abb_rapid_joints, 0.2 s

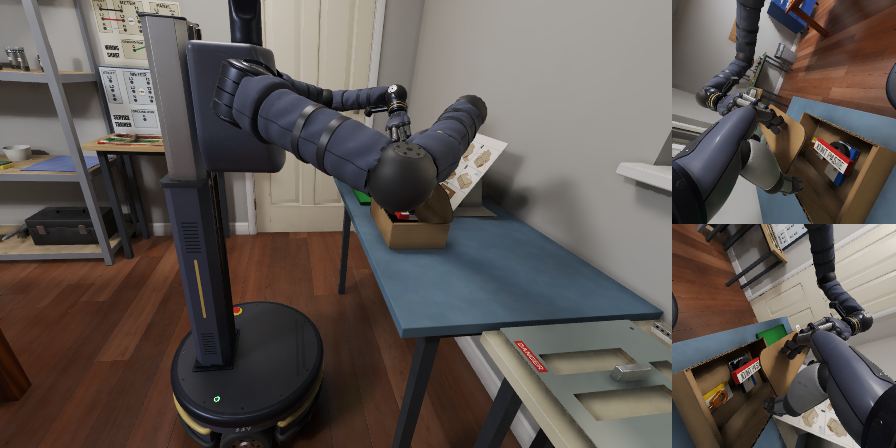R joints 70 47 -65 102 118 -66 -78, 485 -76 962, 24 35 -91, -48 85 21, 70, tips 16 6 125, 23 92 126, 7 90 125, -10 40 62, -21 39 56. L joints 74 50 -70 102 123 -65 -82, 486 96 962, 23 -35 -91, 49 85 -21, 75, tips 13 -3 124, 25 -92 126, 6 -93 125, -10 -41 66, -21 -39 60. Torso joints 633. Base. Camera 147 -846 1182, 14 89 -44, 99 -13 6
T_ROB_R: MoveAbsJ [69.6,46.7,-64.6,102.4,117.6,-65.8,-77.9], vmax, fine, tool0;
T_ROB_R: g_MoveTo 69.6;
T_ROB_R: Set_thumb [16.4,6.4,124.7];
T_ROB_R: Set_index [23.1,91.9,125.6];
T_ROB_R: Set_middle [6.6,90.0,124.9];
T_ROB_R: Set_ring [-9.5,40.0,62.2];
T_ROB_R: Set_little [-20.9,39.4,56.3];
T_ROB_L: MoveAbsJ [73.7,50.2,-70.0,101.9,122.8,-64.6,-82.3], vmax, fine, tool0;
T_ROB_L: g_MoveTo 74.7;
T_ROB_L: Set_thumb [12.8,-2.6,124.3];
T_ROB_L: Set_index [24.6,-91.9,125.7];
T_ROB_L: Set_middle [6.5,-92.6,125.1];
T_ROB_L: Set_ring [-10.0,-40.6,66.2];
T_ROB_L: Set_little [-21.4,-38.7,59.8];
Set_torso [632.6];
Set_base [0.0,0.0,0.0];

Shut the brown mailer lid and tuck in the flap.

T_ROB_R: MoveAbsJ [72.9,46.2,-67.7,106.1,109.5,-65.3,-71.5], vmax, fine, tool0;
T_ROB_R: g_MoveTo 72.6;
T_ROB_R: Set_thumb [15.5,4.2,124.8];
T_ROB_R: Set_index [23.7,91.5,125.7];
T_ROB_R: Set_middle [6.6,91.9,124.9];
T_ROB_R: Set_ring [-9.6,40.9,61.5];
T_ROB_R: Set_little [-21.3,40.2,55.2];
T_ROB_L: MoveAbsJ [77.0,49.4,-73.0,105.6,114.3,-63.6,-75.5], vmax, fine, tool0;
T_ROB_L: g_MoveTo 74.1;
T_ROB_L: Set_thumb [8.8,-2.6,124.3];
T_ROB_L: Set_index [25.4,-91.3,126.1];
T_ROB_L: Set_middle [6.5,-92.7,125.1];
T_ROB_L: Set_ring [-10.0,-40.8,65.9];
T_ROB_L: Set_little [-21.0,-39.2,59.4];
